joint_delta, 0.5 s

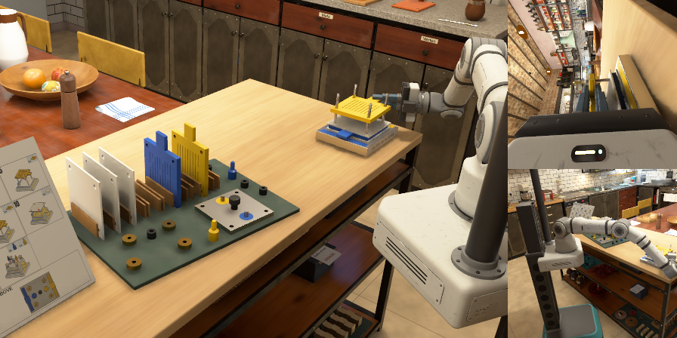R joints 33 82 53 -94 -91 135, 749 -182 96, 50 87 -3, -1 -3 -100, 10. Torso joints 550. Base. Camera -692 854 775, 80 -36 -48, -38 -92 5

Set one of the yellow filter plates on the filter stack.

R500556444505494506490 B500500500
